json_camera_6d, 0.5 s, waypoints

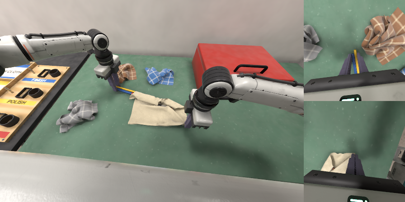R 159 105 472, 0 58 81, -12 81 -58, 2. L -201 -78 609, 0 58 81, 36 -76 54, 22. Base. Head 6 54. Camera 1269, 0 -58 -81
{"right": {"position": [0.159, 0.105, 0.472], "rotation": [0.993, 0.095, -0.070, -0.118, 0.808, -0.578], "gripper": 0.002}, "left": {"position": [-0.201, -0.078, 0.609], "rotation": [-0.934, -0.288, 0.210, 0.357, -0.760, 0.544], "gripper": 0.022}, "base": [0.000, 0.000, 0.000], "head": [0.101, 0.949]}

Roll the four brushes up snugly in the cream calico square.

{"right": {"position": [0.159, 0.105, 0.472], "rotation": [0.993, 0.095, -0.071, -0.118, 0.807, -0.579], "gripper": 0.000}, "left": {"position": [-0.230, -0.084, 0.613], "rotation": [-0.941, -0.273, 0.200, 0.338, -0.761, 0.553], "gripper": 0.016}, "base": [0.000, 0.000, 0.000], "head": [0.101, 0.949]}
